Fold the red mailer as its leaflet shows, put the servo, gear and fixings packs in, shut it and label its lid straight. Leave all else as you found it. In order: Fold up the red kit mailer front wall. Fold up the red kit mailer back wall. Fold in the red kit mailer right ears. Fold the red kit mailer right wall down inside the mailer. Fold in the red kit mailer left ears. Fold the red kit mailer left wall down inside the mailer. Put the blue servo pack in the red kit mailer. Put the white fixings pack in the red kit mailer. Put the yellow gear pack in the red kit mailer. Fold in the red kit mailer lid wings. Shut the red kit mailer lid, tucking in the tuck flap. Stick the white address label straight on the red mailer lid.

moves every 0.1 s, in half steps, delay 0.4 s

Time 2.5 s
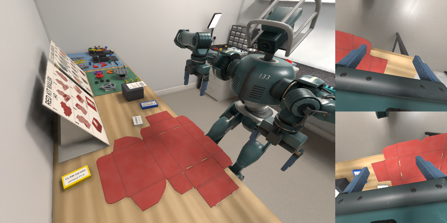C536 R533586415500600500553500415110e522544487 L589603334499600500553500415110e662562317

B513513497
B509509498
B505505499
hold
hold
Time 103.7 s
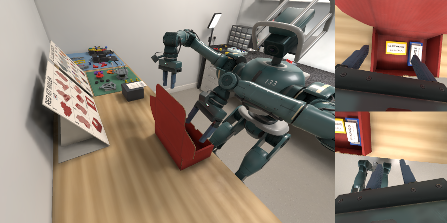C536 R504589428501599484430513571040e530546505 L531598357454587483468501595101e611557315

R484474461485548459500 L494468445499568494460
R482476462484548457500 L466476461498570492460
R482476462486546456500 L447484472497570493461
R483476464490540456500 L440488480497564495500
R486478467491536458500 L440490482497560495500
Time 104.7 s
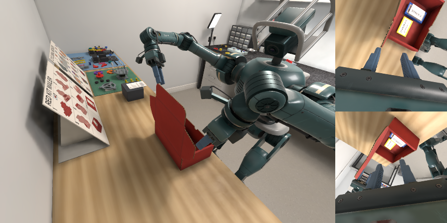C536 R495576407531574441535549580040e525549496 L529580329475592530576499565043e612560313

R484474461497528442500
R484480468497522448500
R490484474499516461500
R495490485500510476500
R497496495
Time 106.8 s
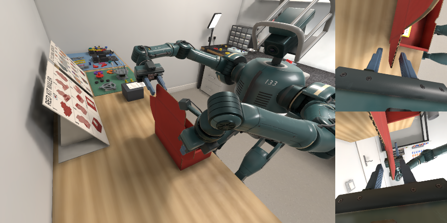C536 R495571378545537419587501549040e520556478 L521591331484593534587497548040e601564320

hold
hold
hold
hold
hold
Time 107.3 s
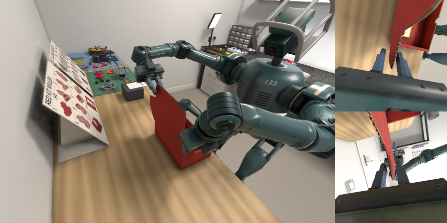C536 R495571378545537419587501549018e520556478 L521591331484593534587497549021e601564320

R503500501501498502500
R503500501496498506500
R505500502493498514500
R509502505487498524500
R510502506483498530500
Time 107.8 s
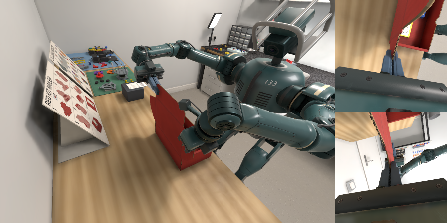C536 R495571378545537419588501548002e520556478 L521591332484593534588498548002e601564320

R510504506482498531500
R510504506482496533500
R510506506482496533500
R510506506482498533500
R510508506482498531500
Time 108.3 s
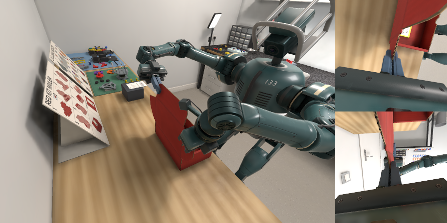C536 R496571379537536415586522547002e520556484 L521591331483593533588498548002e601564320

R510508506481496534500
R510510506481496534500
R510510506482496531500
R510512506482496531500
R509512505482496531500
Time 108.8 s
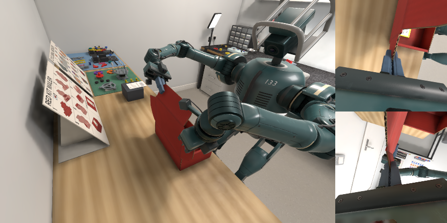C536 R499572380527532409574554540002e521559494 L521591331483593533588499548002e601564320

R509514505482496531500
R507514505482496531500
R507514505482496531500
R506516504482496531500
R506516504483494530500
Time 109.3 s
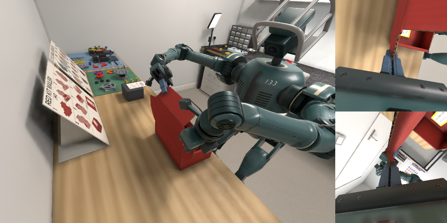C536 R501574381519524405555578530002e522566501 L521591332483593533588499548002e601564320

R506516504483494530500
R506518504482496531500
R504518503482496528500
R504518503482496528500
R503520501483496530500
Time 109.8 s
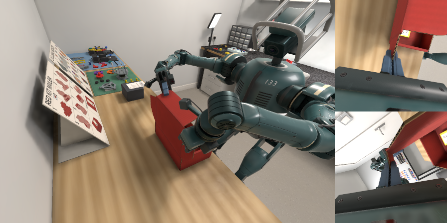C536 R502576382513511401525596514002e522575505 L521591332483593533588499548002e601564320

R501520502483496530500
R501520502483496530500e505548493
R501520502482496528500e506548490
R500520500482496528500e508548489
R498520501482496531500
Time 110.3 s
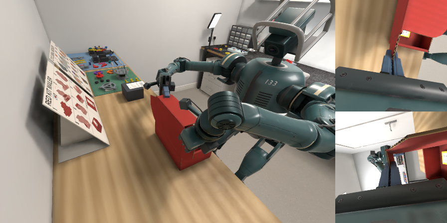C536 R502579382511498401494600497002e523588506 L521591332483593533588499548002e602564320

R497520499482496531500
R497520499482496528500
R496520500482496528500
R495520498482496528500
R495520498481498529500
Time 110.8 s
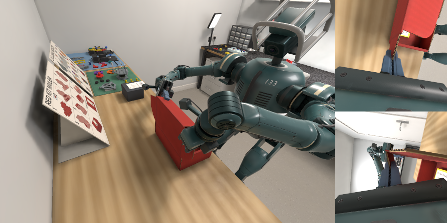C536 R502582382514485402464591481002e525600503 L521591332483593533588499548002e602564320

R494520496481498529500
R494520496481498529500
R494520496484498523500
R496518497490498516500
R497516499495496507500
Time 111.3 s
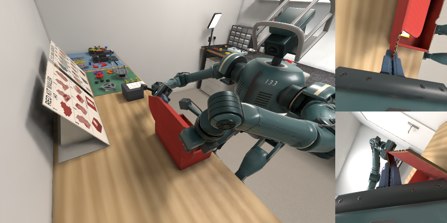C536 R501584381521475406439573467002e527611497 L521591332483593533588499548002e601564320

hold
hold
hold
hold
hold
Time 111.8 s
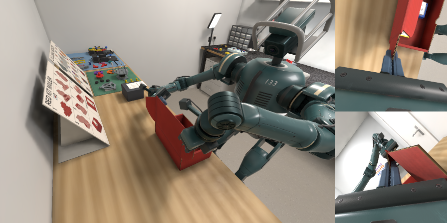C536 R499585381526470408428558461002e528616491 L521591332483593533588499548002e601564320

hold
R503512501502498490500
R504510503507498483500
R506508504512496474500
R506506504516496468500
R507504505519496465500
R507504505519496465500
R506504504515496471500
R504506503511496477516
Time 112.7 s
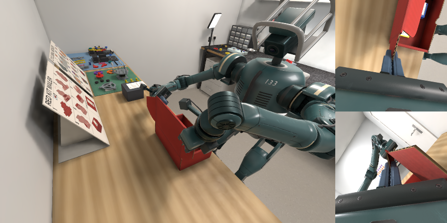C536 R500585381523472407432564464002e528614493 L521591332483593533588499548002e601564320

R502508504507496486500
R499506503
hold
R499504503
R496506520
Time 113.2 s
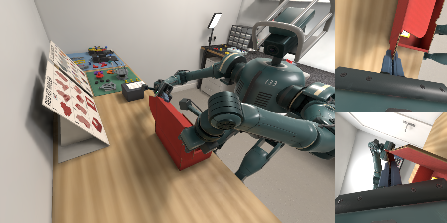C536 R501583382517480404452584474003e526607500 L521591332483593533588499548002e602564319

R491508542500500500522
R484502569501498502500
R480494583503496505500
R479486563513486523500
R480484532522474541500
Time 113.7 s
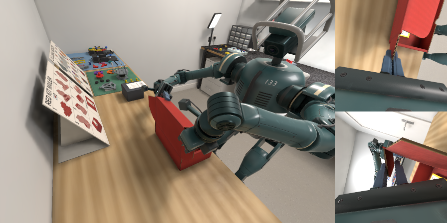C536 R502584383517481403456586475018e527607501 L521591331484593534587498549002e601564320

R479488508526468550500
R481494498529468551500
R482494495529470551500
R482494495529470551500
R482496495527468551500
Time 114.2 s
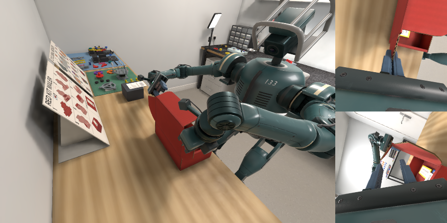C536 R497583399529493405445580477040e527600509 L521591331484593534587497549002e601564320

R482496495527468551500
R482498495529470551500
R483496497529470551500
R483496497529468551500
R482496495529470551500
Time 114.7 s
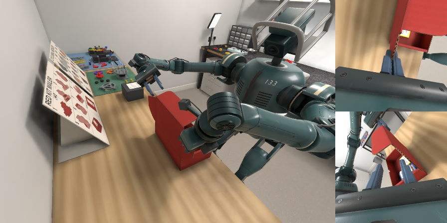C536 R492581399548532418421557476040e518584489 L521591331484593534587497549002e601564320

R482496495527470551500
R480496496526470550500
R483496497522476541500
R490498498516484528500
R496500500509492514500
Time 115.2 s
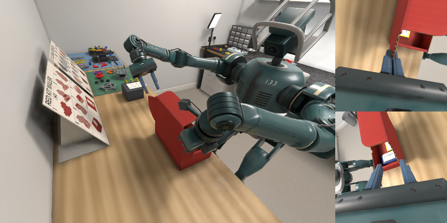C536 R486580398542575449411522460040e518565469 L521591331484593534587497549002e601564320

R499500498503496505500
hold
hold
R503512496500502500500
R508526494500504500500
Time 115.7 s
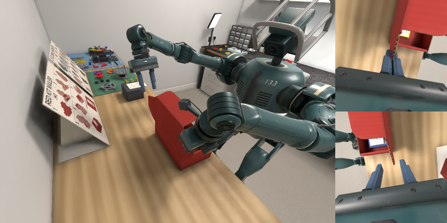C536 R483579398523593470417503445040e522557460 L521591331484593534587497548002e601564320

R513544489500506500500
R515552486500506500500
R514546487498504501500
R512534492498504501500e492514521
R505516497
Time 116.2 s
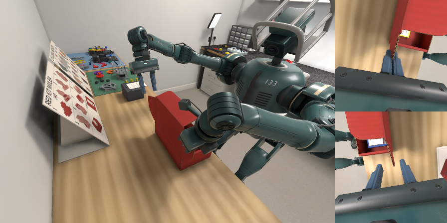C536 R484582397522593470416503446040e521558462 L521591331484593534587497549002e601564320

R502504499
hold
R500500500499500498460
hold
hold
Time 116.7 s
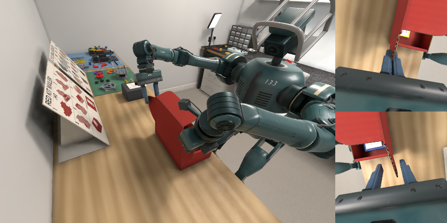C536 R487592394520593469414502449040e519564467 L521591331484593534587497548002e601564320

hold
hold
hold
hold
R499500498501500502500
